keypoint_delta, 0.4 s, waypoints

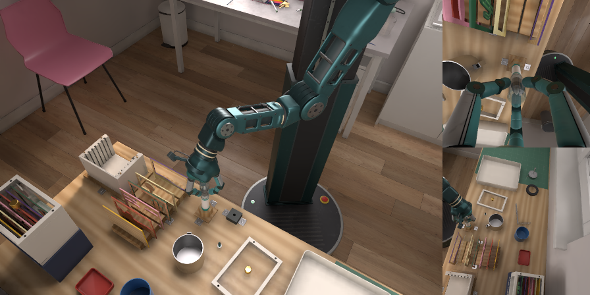R -55 813 538, 0 100 0, 75 0 66, 26, tips 0 -20 152, 19 11 152, -19 11 152. Base. Camera 959, 0 76 65, 100 0 0

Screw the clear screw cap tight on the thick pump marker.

R501500501507500485493500514t500496500i503502500m497501500 B500500500
